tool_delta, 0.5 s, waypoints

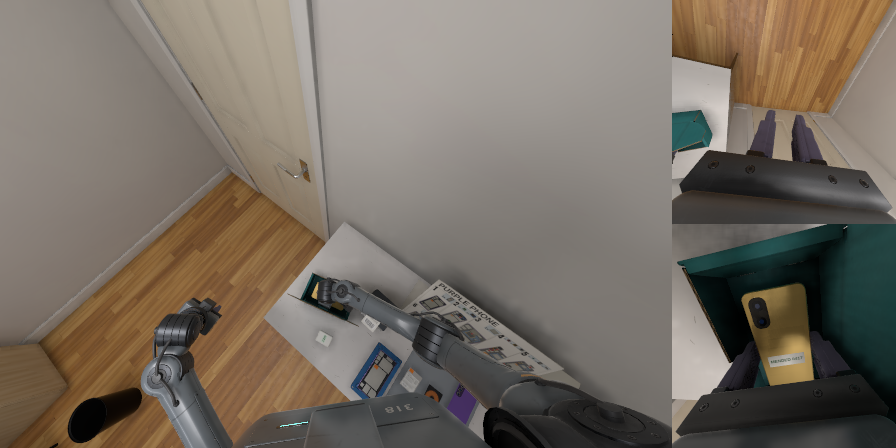R -27 1003 61, 0 100 0, -40 0 -92, 70. L -394 757 11, -19 95 25, -81 -30 51, 26. Base. Head -7 69. Camera 1863, 0 93 36, 100 0 0

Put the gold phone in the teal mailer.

R500500522500500500515 L499499501500500499499 B500500500
